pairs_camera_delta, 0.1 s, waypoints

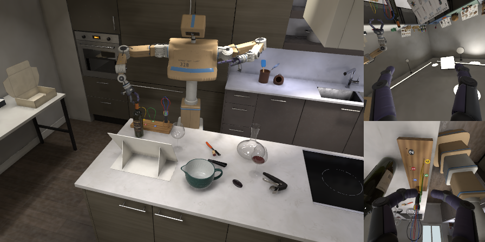R -364 -150 2093, 46 81 36, 27 -51 82, 24, tips 0 -21 130, 0 20 131. L 315 -414 1844, -86 32 -40, 49 29 -82, 126, tips 0 75 146, 0 -74 147. Base. Camera 1190, 2 -85 -53

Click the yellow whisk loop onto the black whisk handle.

R: position x=+0 y=+3 z=+3 rotation rx=+0.0 ry=+0.2 rz=+0.5 grip=+1 thumb thumb_x=+0 thumb_y=+0 thumb_z=+0 index index_x=+0 index_y=+1 index_z=+0 | L: position x=+1 y=+0 z=+0 rotation rx=+0.0 ry=+0.0 rz=+0.1 | base forward=+0 left=+0 turn_left=+0.0
